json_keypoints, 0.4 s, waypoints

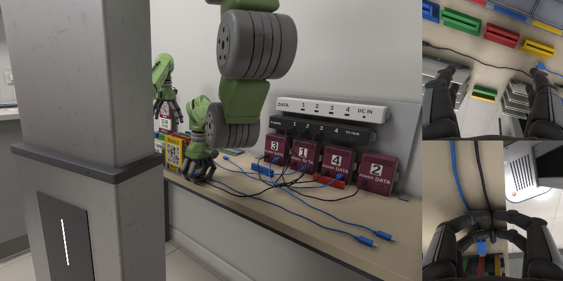R 303 9 -2, 0 2 -100, -94 35 0, 4, tips 18 -11 131, 18 9 131, -18 13 131, -18 -13 131. L 559 342 143, 2 1 -100, 1 -100 -1, 126, tips 18 74 147, 18 -74 147, -18 -74 147, -18 74 147. Base. Camera -404 -408 367, 85 45 -26, 47 -88 2
{"right": {"points": [302.6, 7.0, 118.0, 314.2, 5.1, -2.0, 292.1, 13.3, -1.9], "thumb": [18.4, -10.9, 130.5], "index": [18.4, 8.7, 130.8], "middle": [-18.4, 12.6, 131.2], "ring": [-18.4, -12.8, 130.9]}, "left": {"points": [556.5, 341.0, 262.9, 560.1, 269.1, 142.3, 558.3, 415.2, 143.7], "thumb": [18.4, 74.0, 146.6], "index": [18.4, -74.1, 146.5], "middle": [-18.4, -74.1, 146.5], "ring": [-18.4, 74.1, 146.5]}, "base": [0.0, 0.0, 0.000]}

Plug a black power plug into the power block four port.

{"right": {"points": [302.7, 6.5, 116.8, 312.6, 5.0, -3.2, 293.4, 12.2, -3.2], "thumb": [18.4, -4.4, 131.0], "index": [18.4, 1.4, 131.2], "middle": [-18.4, 13.2, 130.9], "ring": [-18.4, -14.1, 130.5]}, "left": {"points": [556.7, 340.9, 262.8, 560.4, 269.0, 142.2, 558.5, 415.1, 143.5]}, "base": [-0.1, 0.1, 0.000]}
